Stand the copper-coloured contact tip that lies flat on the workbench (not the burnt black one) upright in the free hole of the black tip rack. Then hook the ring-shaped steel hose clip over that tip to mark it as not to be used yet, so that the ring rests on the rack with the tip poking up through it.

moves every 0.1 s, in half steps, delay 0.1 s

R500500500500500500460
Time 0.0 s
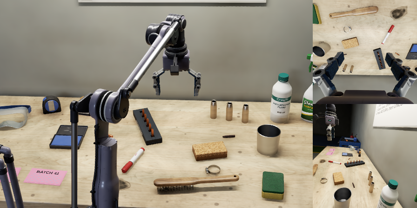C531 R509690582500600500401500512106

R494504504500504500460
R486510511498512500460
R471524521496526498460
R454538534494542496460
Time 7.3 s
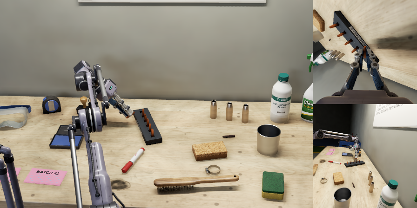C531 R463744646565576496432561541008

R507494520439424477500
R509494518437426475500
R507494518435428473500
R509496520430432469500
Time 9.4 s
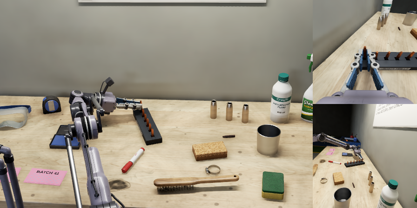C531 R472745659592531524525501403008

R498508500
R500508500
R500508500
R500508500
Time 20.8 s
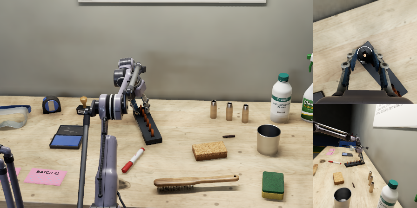C531 R475748660514594531591500457047

hold
R500492500
R500478498
R499456488
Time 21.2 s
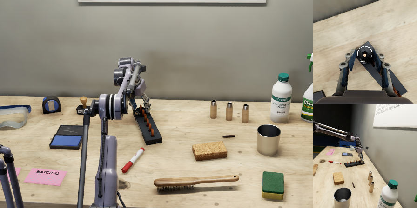C531 R475746660514594531591500457048

R497430470
R496420448
R493426430
R493444434500500500540
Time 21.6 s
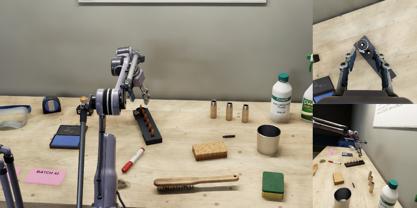C531 R475732651514594531591500457048

R496466452500500500540
R499484472500500500540
R499494488500500500540
R500498498498500500519
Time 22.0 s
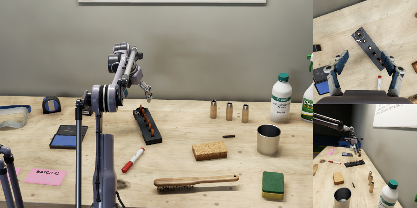C531 R474725642514594531591500458093

hold
R500500502500500500500
hold
hold
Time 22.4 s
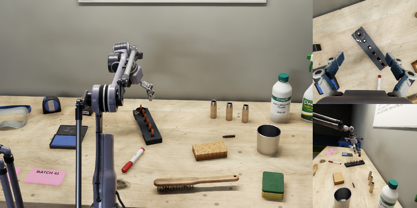C531 R474725642514594531591500458106

hold
hold
hold
hold
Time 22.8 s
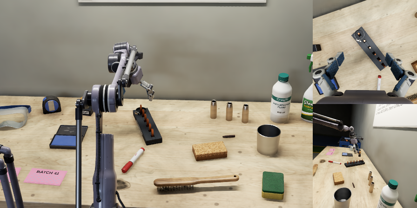C531 R474725642514594531591500458106

hold
hold
hold
hold
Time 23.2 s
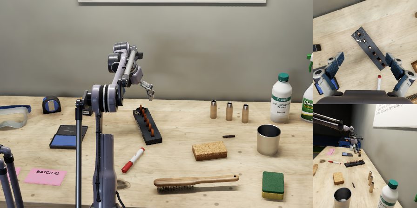C531 R474725642514594531591500458106

done
